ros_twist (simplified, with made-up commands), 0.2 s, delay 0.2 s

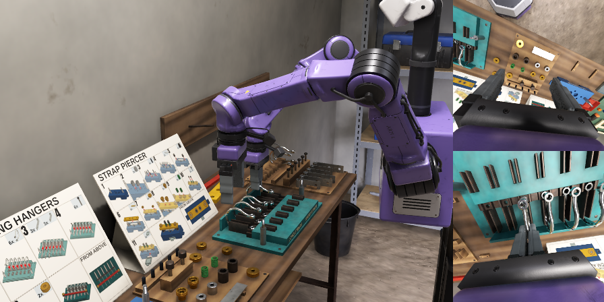R 512 -140 100, 0 0 -100, 20 98 0, 8. L 479 285 261, 0 0 -100, 0 100 0, 94. Base. Camera 177 1411 759, 26 -91 -32, -96 -26 -2

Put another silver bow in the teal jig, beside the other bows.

right_twist: {linear: {x: 0.003, y: 0.003, z: -0.035}, angular: {x: 0.00, y: 0.00, z: 0.00}}
right_gripper: {position: 0.005}
left_twist: {linear: {x: 0.000, y: 0.000, z: 0.000}, angular: {x: 0.00, y: 0.00, z: 0.00}}
left_gripper: {position: 0.094}
cmd_vel: {linear: {x: 0.000, y: 0.000}, angular: {z: 0.00}}
